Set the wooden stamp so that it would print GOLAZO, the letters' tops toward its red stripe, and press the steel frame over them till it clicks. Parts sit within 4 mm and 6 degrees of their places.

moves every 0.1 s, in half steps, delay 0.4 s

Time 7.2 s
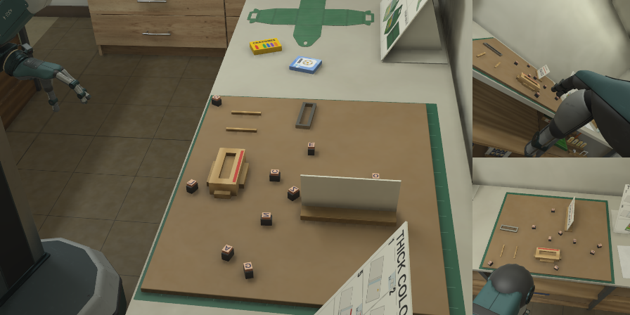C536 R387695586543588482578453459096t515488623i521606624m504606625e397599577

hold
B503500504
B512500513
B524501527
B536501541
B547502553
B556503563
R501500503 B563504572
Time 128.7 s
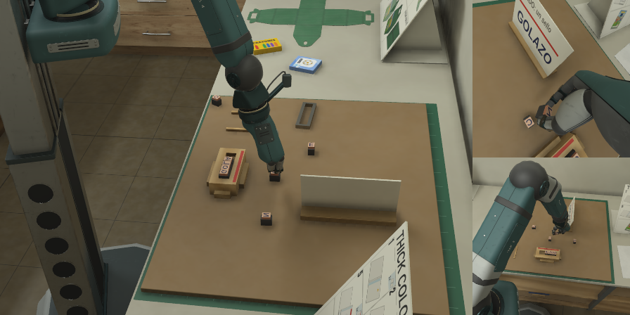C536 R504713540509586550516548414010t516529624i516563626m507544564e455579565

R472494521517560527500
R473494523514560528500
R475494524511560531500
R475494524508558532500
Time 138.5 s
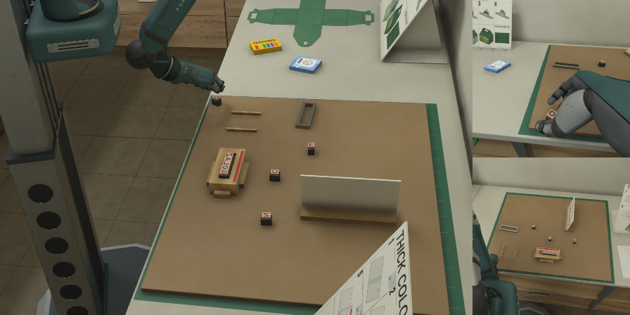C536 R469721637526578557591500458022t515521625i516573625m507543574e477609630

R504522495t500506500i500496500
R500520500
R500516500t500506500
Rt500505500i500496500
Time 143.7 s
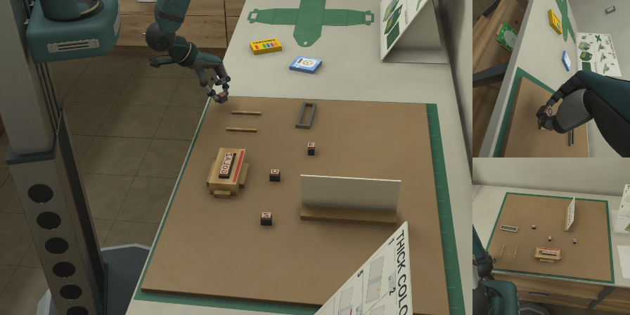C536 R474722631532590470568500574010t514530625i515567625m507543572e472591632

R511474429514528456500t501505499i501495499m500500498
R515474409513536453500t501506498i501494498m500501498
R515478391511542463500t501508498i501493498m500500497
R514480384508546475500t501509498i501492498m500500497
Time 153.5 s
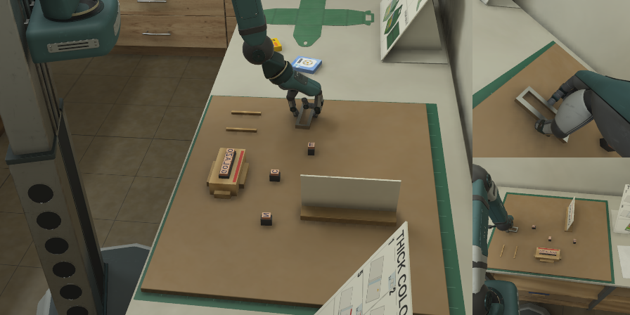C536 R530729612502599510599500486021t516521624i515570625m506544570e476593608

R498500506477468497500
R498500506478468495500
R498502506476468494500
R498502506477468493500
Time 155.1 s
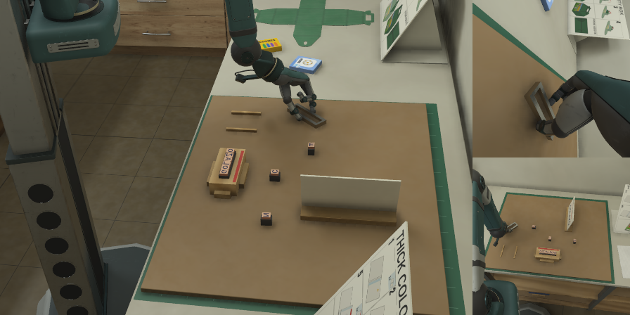C536 R530729613533585459578500562021t514521625i515570625m506544569e477596613

R501478498
R501488498
hold
hold
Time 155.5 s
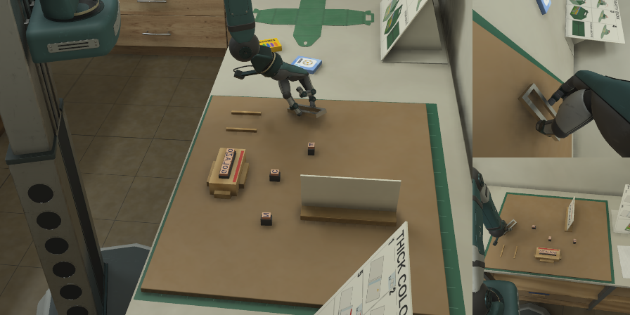C536 R530725613534584458578500563021t514521624i515570625m506544569e475591613

hold
R497492497501500498500t501506499i501495499m500500499
R491480490500502494500i501494499m500500497
R478470471504508486500t501507499i501493499
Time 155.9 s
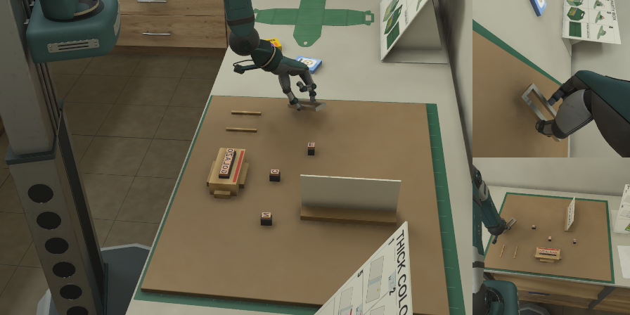C536 R530721613534584458578500563021t515521624i515570625m506544569e474589613

R462468451507516479500m500500497
R445470429508522475500t500507499
R436474414508528475500m500500498
R431478406510530482500
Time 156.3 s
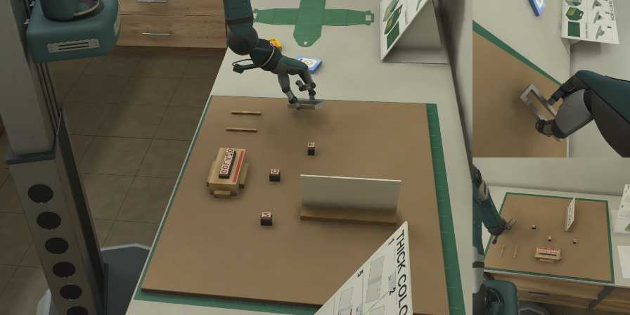C536 R529720613535584458578499563020t515522624i515570625m506544568e474587613

R428482402509532493500
R428484402510534502500
R428488404512536507500
R426492403514536513500
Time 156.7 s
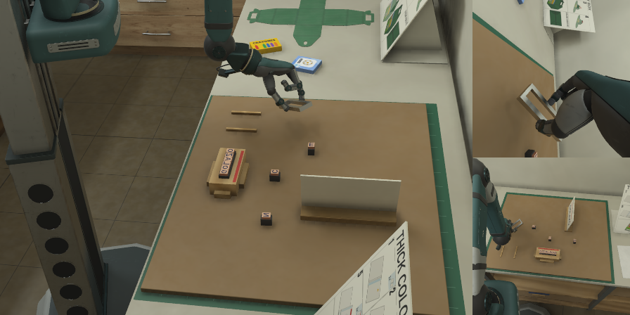C536 R520713600542580457585483550020t515522624i516570626m506544565e473586605

R425492405516538520500
R423496405521538528500
R426502408525540534500
R434510420524536536500
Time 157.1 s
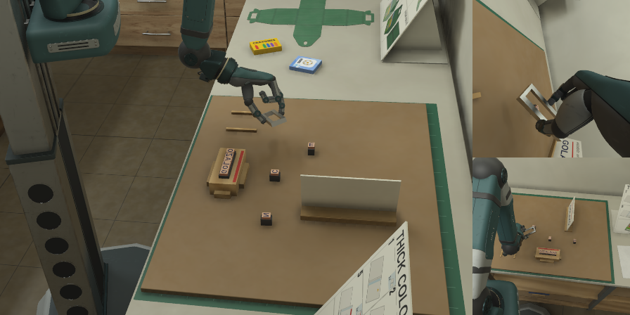C536 R507710584535582455592478531020t515522624i516570626m506544565e470583591

R445514435523528533500
R463518458516518524500
R480518474509510515500
R490514487
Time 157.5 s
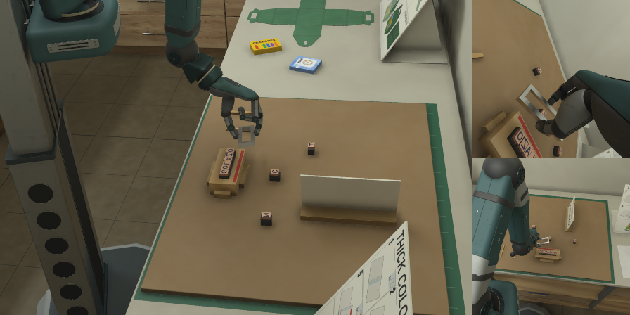C536 R489710563506593463600494500020t515522624i515570626m506544564e460574578

hold
hold
hold
R500506500500502500500
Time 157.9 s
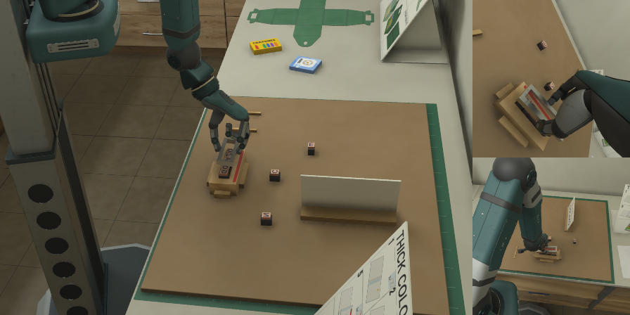C536 R480714555485595474598512486020t515522624i515570626m506544564e455571572

R500514500
R500516500501502498500
R503514499
R503510499
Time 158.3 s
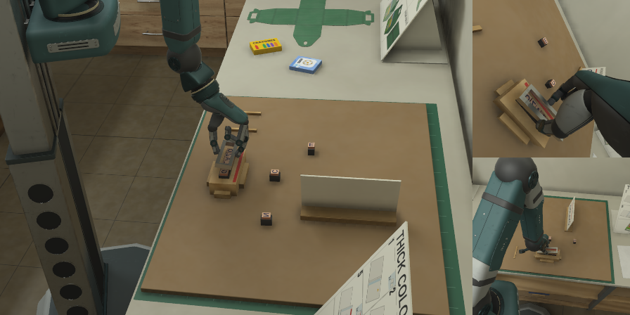C536 R480714554484595475598513486020t515522624i515570626m506544564e455572571

R502510501
R500508500
R500506500t501506499
hold
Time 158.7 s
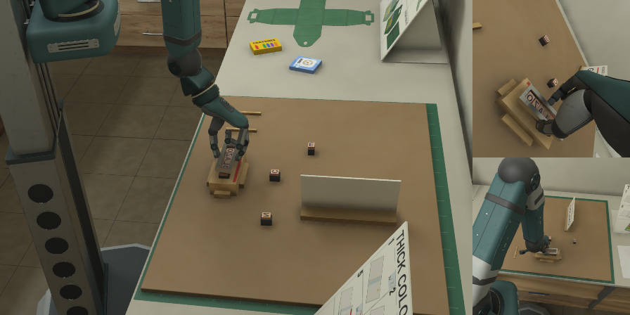C536 R480717554484596475598512484020t515522624i515570626m506544564e456574570

R497502501
R495502502
hold
R495502502497500497500
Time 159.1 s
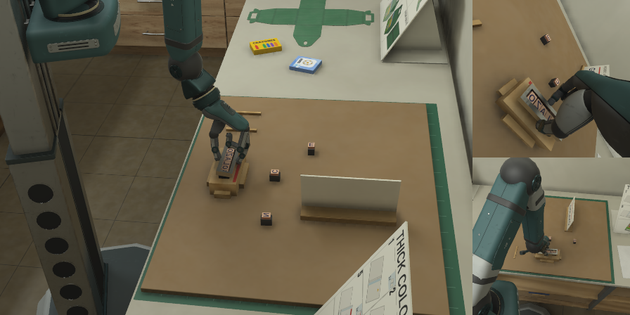C536 R480719554484596475598512484020t515522624i515570626m506544564e457576570

R495502502493500491500
R495502502492500488500
R497502501492500488500
R499502502492500488500
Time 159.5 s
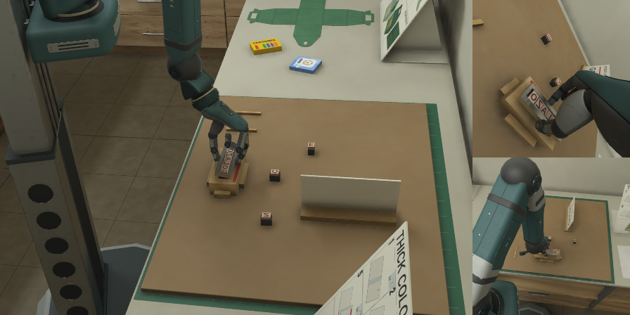C536 R480719554485596475598512484020t516522624i515570626m506544564e457577569

R499502502493500491500
R500502500496500494500
hold
R500500500
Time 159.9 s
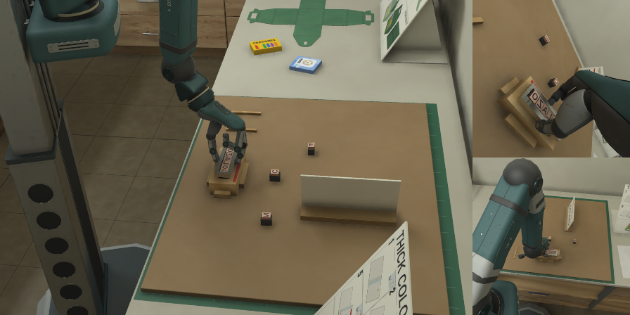C536 R479720555492595471599504484020t516522624i515570626m506544564e459579569

hold
Rt501505500i500495499
Rt500502500i500498500
Rt500499500i500501500
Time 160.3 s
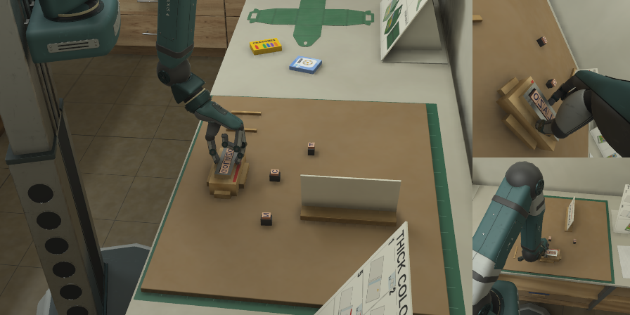C536 R479720555496595468599499484020t516522624i515570626m506544564e460582568

Rt500497500i501503500
Rt500497500i500503500
hold
Rt500500499i500503500m500499504
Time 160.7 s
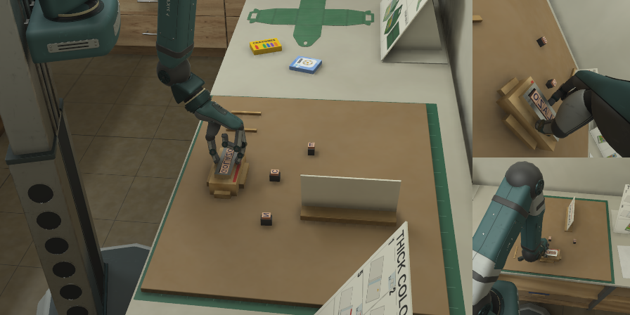C536 R479720555496595468599499484021t516522624i515570626m506544564e460582568

Rt499500500i500502500m500500506
Rm500500506
R501496498502502501500m500500505
R502490496t500501500i500498499m500500504
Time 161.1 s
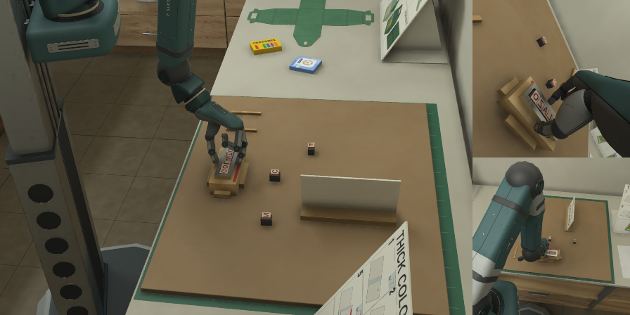C536 R479720555496595468599499484025t516519624i515573626m506544565e460582568

R500484496504504502500t500505500i500494499m500500502
R499484497t500501500i499499500m500500502
R499490497502502501500t500504500i500497500m501500500
Rt500499500i500502500m500500501
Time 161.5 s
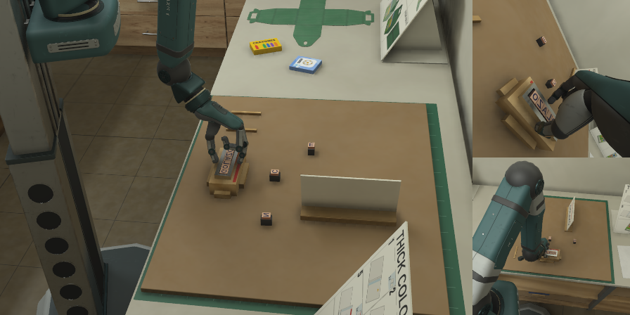C536 R479720555496595468599499483026t515519624i515575626m506543572e459581568

Ri500501500
R500498500t500505500i500495500
Rt500502500i500498500
Rt500506499i500495499m500500498
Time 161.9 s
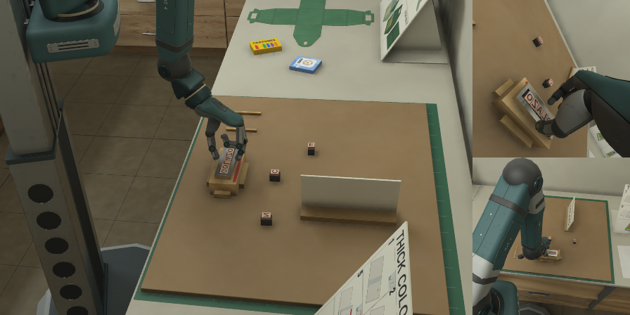C536 R479717554495595470598500482021t515522624i515572625m507543574e458578569

Rt500504500i500495500m500501500
Ri500496500m500500501
Rt500503500m500500501
Rt500504500i500496500
Rt500504500
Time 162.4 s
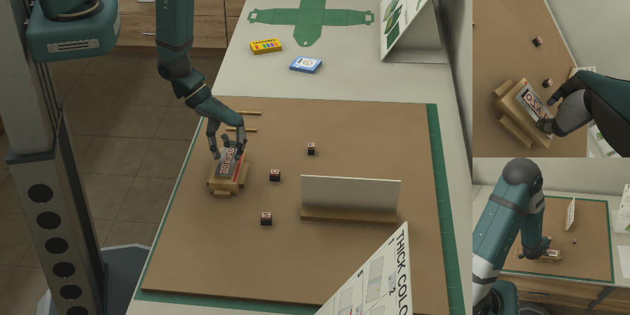C536 R479717554495595470598500482017t515525624i515569625m506543574e457578569

Rt500501500i500498500
Rt500503499i500497499m500500499
Rt500499500i499500500m500500501
Rt500503499i500497499m500500499
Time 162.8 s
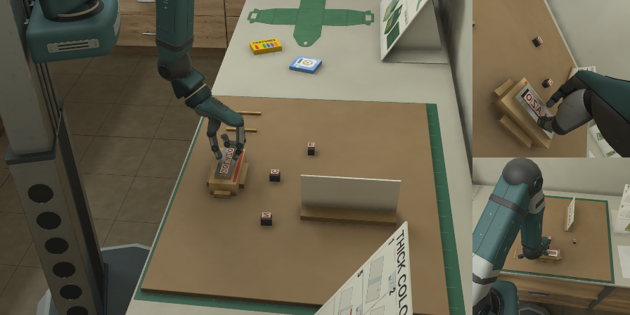C536 R479717554495595470598500482010t515529624i516565625m506543574e457578569

Rt500505499i501495499m500500497
hold
Rm500500497
Rt500496501i499505501m500500503
Rt500499501i500501501m500500503
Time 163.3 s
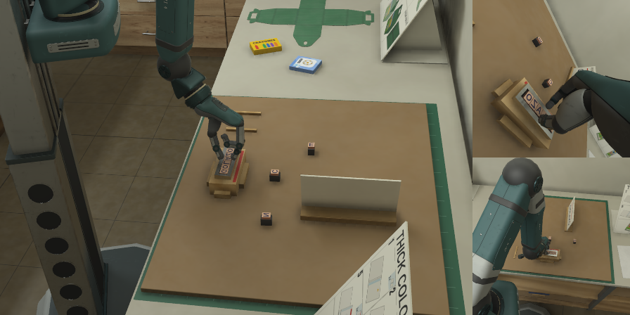C536 R479717554495595470598500482005t515533624i516561625m506543574e457578569

Rt500496501i499504501m500500503
Rt500502500i500498500m499500500
Rt499498501i499501501m500500501
Rt500499500
